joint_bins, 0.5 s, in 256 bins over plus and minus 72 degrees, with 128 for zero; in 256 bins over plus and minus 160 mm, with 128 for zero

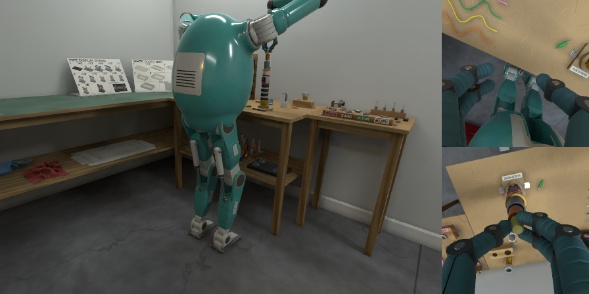R joints 122 56 -83 107 120 -87 -5, 374 -73 1135, -1 3 -100, 15 99 2, 5, tips 0 -12 145, 12 9 146, -12 10 146. L joints 107 75 -85 135 -75 79 13, 316 179 1022, 1 1 -100, 38 -93 0, 50, tips 0 34 145, 12 -33 146, -12 -33 147. Torso joints 482. Base. Camera -1064 -870 1074, 75 58 -32, 63 -78 3

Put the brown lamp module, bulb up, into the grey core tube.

122 127 126 134 121 135 131 0 128 128 128 128 128 128 128 128 128 128 128 128 128 128 128 128 102 128 128 128 128 128 128 128 128 128 128 128 128 128
